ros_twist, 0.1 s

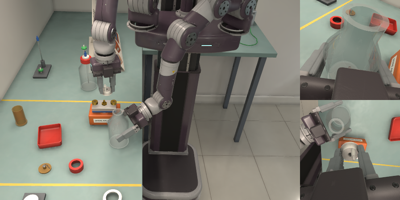R 356 -309 252, -1 -1 -100, 35 -94 1, 32. L 387 -283 71, 43 -82 -38, -88 -47 1, 84. Base. Camera 1201 -173 888, -78 2 -63, -1 100 4

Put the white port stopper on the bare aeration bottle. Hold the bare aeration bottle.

right_twist: {linear: {x: 0.058, y: 0.072, z: -0.033}, angular: {x: 0.09, y: -0.04, z: 0.04}}
right_gripper: {position: 0.000}
left_twist: {linear: {x: 0.003, y: 0.001, z: -0.001}, angular: {x: 0.00, y: 0.00, z: 0.00}}
left_gripper: {position: 0.074}
cmd_vel: {linear: {x: 0.000, y: 0.000}, angular: {z: 0.00}}
